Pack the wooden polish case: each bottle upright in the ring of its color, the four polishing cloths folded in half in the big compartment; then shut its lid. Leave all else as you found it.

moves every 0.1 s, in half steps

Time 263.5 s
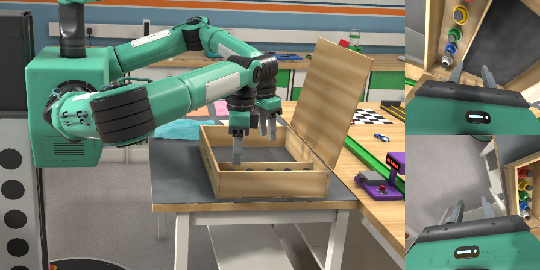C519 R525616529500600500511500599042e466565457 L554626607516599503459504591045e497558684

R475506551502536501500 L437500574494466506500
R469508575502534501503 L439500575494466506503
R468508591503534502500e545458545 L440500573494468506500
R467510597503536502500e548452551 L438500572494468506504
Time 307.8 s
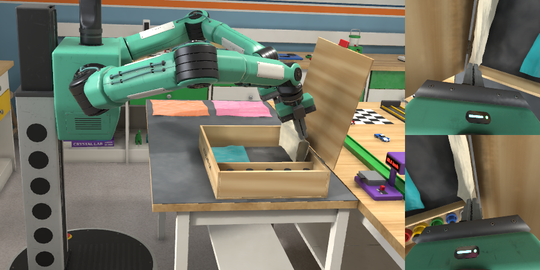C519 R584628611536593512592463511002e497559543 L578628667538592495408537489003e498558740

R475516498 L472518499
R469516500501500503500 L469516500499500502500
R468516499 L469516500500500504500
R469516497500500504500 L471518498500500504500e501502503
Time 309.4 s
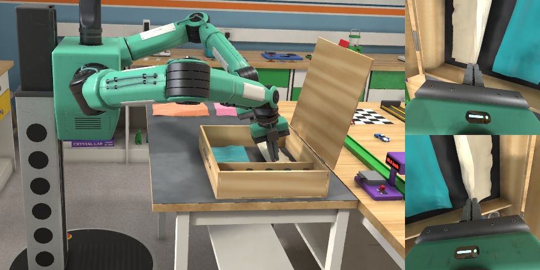C519 R563647609525596511596473512002e493567533 L557647664528596494404527489003e498561743

R479526499 L479526499
R482524498 L484524499
R486520500 L486520500
R488514500 L487514501
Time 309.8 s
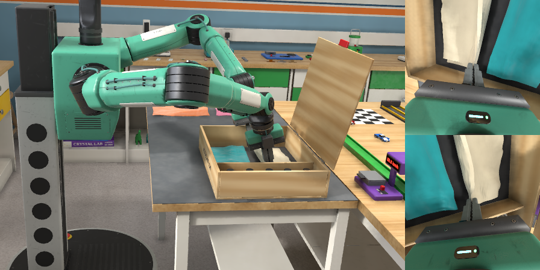C519 R560653608525596511596474512002e493570532 L553653664527596494404526489003e499563744

R493508500 L492508502
R494502501 L494504501
L497500501
R497498501e503510499
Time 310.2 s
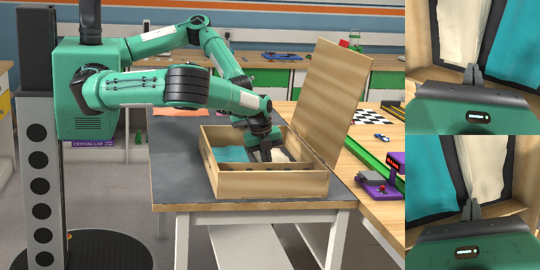C519 R559654608525596511596474512002e492570532 L552654664527596494404526489003e499563744

hold
hold
hold
hold
R493496500502502501500 L492498502
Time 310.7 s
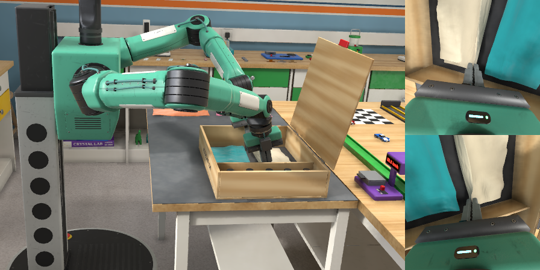C519 R559654608525596511596474511002e492571532 L552654664527596494404526489003e499563744

R487496499503502499500 L486496500502502501500
R482496498 L482496498
R484496499 L483496497
R490498501 L488498500
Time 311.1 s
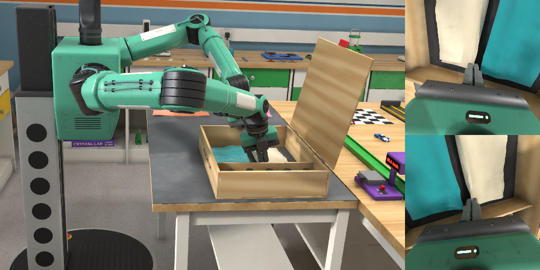C519 R556654608525596512596474510002e491572530 L549654663527596494404526490003e499562743

hold
hold
L499498502
R497496501500500500520 L499498502500500500520
hold
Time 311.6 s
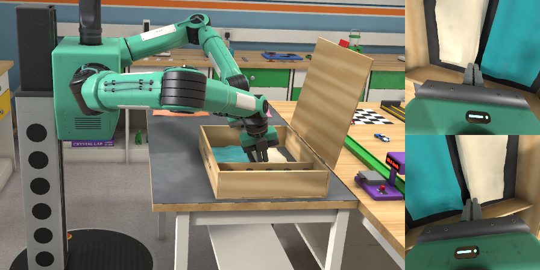C519 R556654608525596512596474510013e490572530 L549654663527596494404526490007e499562744

hold
hold
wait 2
R494498501 L493496500498498499500
R488496500 L488494500
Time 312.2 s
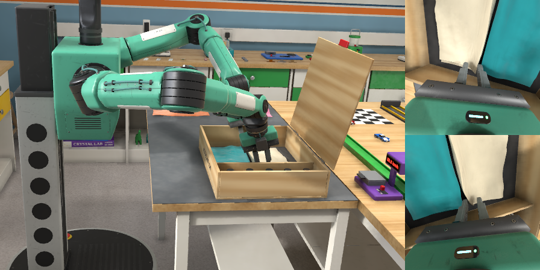C519 R555654608525596512596474510022e490572529 L549654663527596494404526489023e499562744

R484494499 L484494499
R479492499 L479492499
R475490498 L475490498
R471484498 L472484499
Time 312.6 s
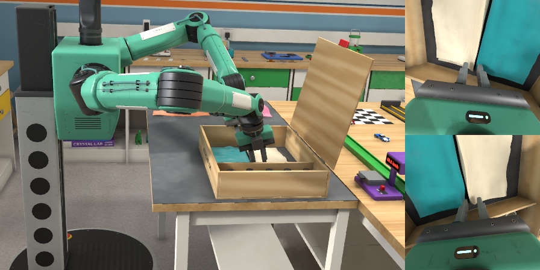C519 R552653607525596512596474510022e488572527 L545653663527596494404526489023e498560744

R471468498 L471470498e490476501
R475452498e484482492 L475454498
R478438498 L478438498
R481428500497500501500 L481428500
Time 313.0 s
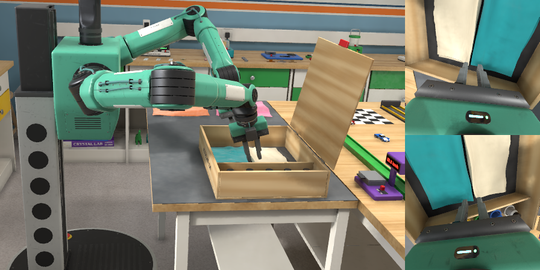C519 R547644607525596512596474510022e484569524 L540644662527596494404526489023e495554746

R480426502 L480426502
R479428508499500502504 L480428509499500502504
R473442523500500504500e501472513 L473442523500500504500
R466458542500498507506e515468526 L464460541500498507506
